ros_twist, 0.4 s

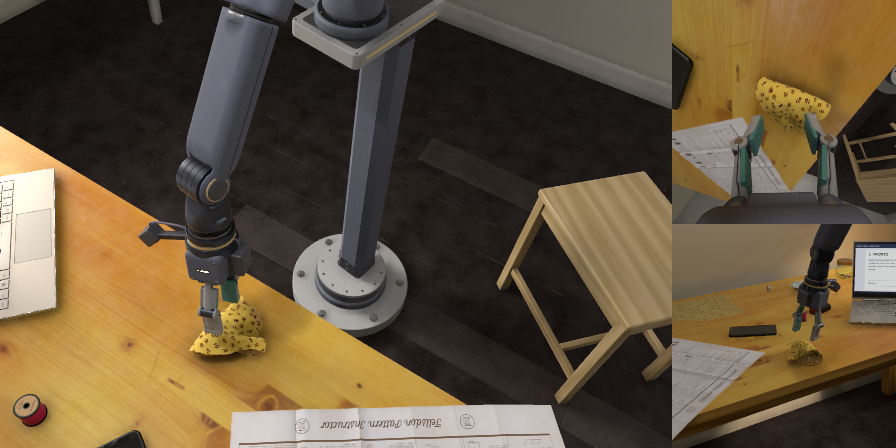R 604 189 79, 14 16 -98, -88 -44 -20, 53. Camera 854 572 827, -50 -38 -77, -66 75 6

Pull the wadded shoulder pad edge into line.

twist: {linear: {x: 0.010, y: -0.014, z: -0.002}, angular: {x: -0.29, y: 0.32, z: -0.48}}
gripper: {position: 0.053}
